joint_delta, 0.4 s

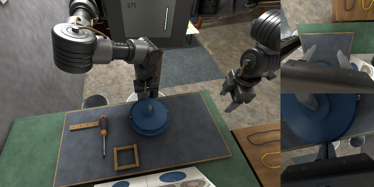R joints 98 -7 -111 122 -67 -4 25, 326 -4 71, 0 0 -100, 20 -98 0, 8. L joints 120 47 -117 128 -74 13 75, 425 314 196, 0 0 -100, 100 -5 0, 69. Torso joints 773. Base. Camera 736 9 672, -58 -6 -81, -5 100 -4

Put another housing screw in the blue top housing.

R500500500500500499500515 B500500500
